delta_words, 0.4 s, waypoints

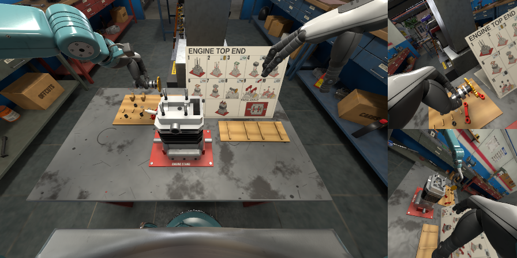R 217 166 250, 0 100 0, -86 0 50, 96, tips 16 -12 123, 21 105 124, 4 106 126. L -172 287 405, 25 97 0, 0 0 -100, 6, tips 16 -31 124, 16 -61 125, 6 -45 62. Base. Head 0 55. Camera 495, 0 82 57, 100 0 0

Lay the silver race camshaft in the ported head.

R up 1 near 1 tipaway 0 close 1t500500501i500501500m500500500 L right 88 up 101 near 101 tipright 4 close 6t502481494i504520492m500500501 E499500
